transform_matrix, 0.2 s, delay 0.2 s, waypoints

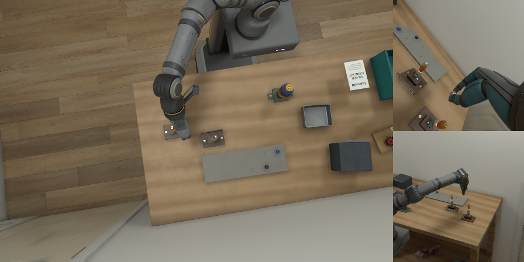R 486 -348 183, 0 0 -100, 100 9 0, 3, tips 13 28 105, 13 50 106, 6 38 53. Base. Camera 579 -324 1011, -11 2 -99, 16 99 0
matrix: -0.093 0.996 0.004 0.486 0.996 0.093 -0.004 -0.348 -0.004 0.004 -1.000 0.183; gripper: 0.003; thumb: 0.013 0.028 0.105; index: 0.013 0.050 0.106; middle: 0.006 0.038 0.053
base: 0.000 0.000 0.000

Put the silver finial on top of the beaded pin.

matrix: -0.110 0.994 -0.004 0.457 0.994 0.110 -0.002 -0.394 -0.002 -0.004 -1.000 0.155; gripper: 0.000; thumb: 0.014 0.039 0.102; index: 0.014 0.040 0.103
base: 0.000 0.001 0.000
